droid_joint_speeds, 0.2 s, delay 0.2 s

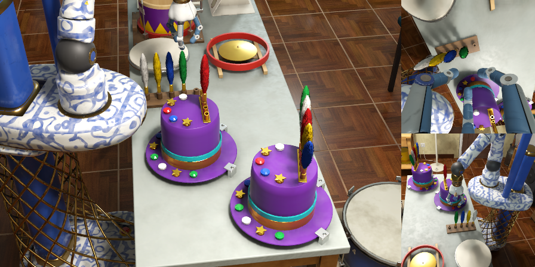R joints -83 20 -34 115 15 49 70, 293 325 256, 0 0 -100, 88 -47 0, 41, tips 0 -29 146, 25 14 146, -25 14 146. Torso joints 587. Base. Camera 685 -1323 1260, -16 75 -64, 98 19 -2

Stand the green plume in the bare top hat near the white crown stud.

[0.00, 0.07, 0.03, -0.01, 0.04, -0.04, 0.01, 0.71, 0.000, 0.000, 0.000, 0.000, 0.000, 0.000, 0.000, 0.000, 0.000, 0.000, 0.000, 0.000, 0.00]
